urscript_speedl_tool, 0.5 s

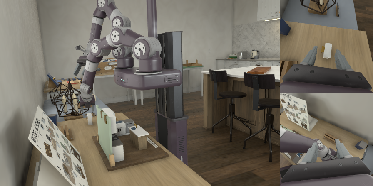R -374 115 1347, -32 74 -58, -88 -1 48, 58. L -370 366 1437, -19 75 63, 96 0 28, 59. Base. Camera 1276, -1 19 98, 100 5 0

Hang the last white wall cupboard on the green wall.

speedl(in_tool([0.000, -0.004, 0.003, 0.00, 0.00, 0.00]), a=5) # right
rq_move(98) # right
speedl(in_tool([-0.003, 0.002, -0.003, 0.00, 0.00, 0.00]), a=5) # left
rq_move(95) # left
set_base([0.000, 0.000, 0.000])
